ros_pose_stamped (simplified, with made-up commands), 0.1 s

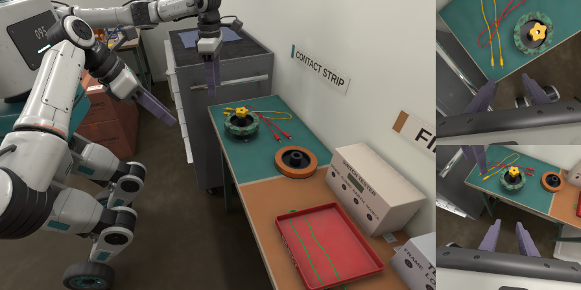R 433 -133 856, 48 20 -85, 38 -93 0, 39. L 573 70 825, 0 0 -100, -29 -96 0, 70. Base. Camera 542 -658 1176, 2 77 -64, 99 -9 -7
right_pose: {position: {x: 0.4325, y: -0.1328, z: 0.8556}, orientation: {x: -0.945, y: -0.184, z: -0.266, w: 0.053}}
right_gripper: {position: 0.0392}
left_pose: {position: {x: 0.5730, y: 0.0696, z: 0.8254}, orientation: {x: 0.989, y: -0.148, z: 0.000, w: 0.002}}
left_gripper: {position: 0.0697}
base: {forward: 0.0000, left: 0.0000, turn_left: 0.000}

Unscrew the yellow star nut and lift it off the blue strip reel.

right_pose: {position: {x: 0.4326, y: -0.1331, z: 0.8556}, orientation: {x: -0.945, y: -0.185, z: -0.266, w: 0.053}}
left_pose: {position: {x: 0.5727, y: 0.0680, z: 0.8255}, orientation: {x: 0.989, y: -0.147, z: -0.001, w: 0.001}}
base: {forward: 0.0365, left: -0.0016, turn_left: -0.094}
